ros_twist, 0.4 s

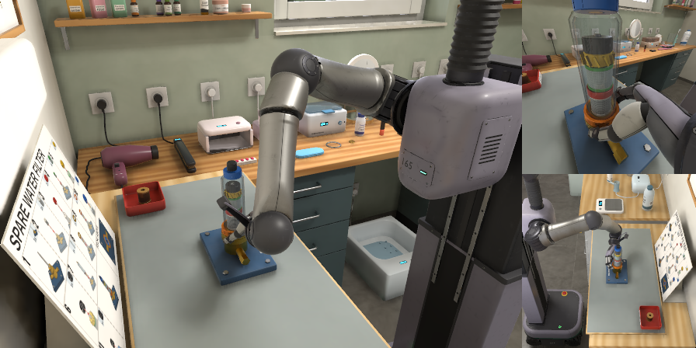R 460 -122 71, 44 -59 -67, -80 -60 1, 52, tips 13 7 105, 20 71 106, 5 71 105, -8 35 47. Base. Camera 652 501 533, -33 -83 -45, -93 37 -1

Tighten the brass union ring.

twist: {linear: {x: -0.001, y: -0.001, z: 0.000}, angular: {x: 0.00, y: 0.01, z: 0.27}}
gripper: {position: 0.054}
thumb: {thumb_x: -0.007, thumb_y: -0.064, thumb_z: 0.008}
index: {index_x: 0.002, index_y: 0.028, index_z: 0.003}
middle: {middle_x: 0.000, middle_y: 0.029, middle_z: 0.002}
ring: {ring_x: 0.000, ring_y: -0.001, ring_z: 0.000}
cmd_vel: {linear: {x: 0.000, y: 0.000}, angular: {z: 0.000}}
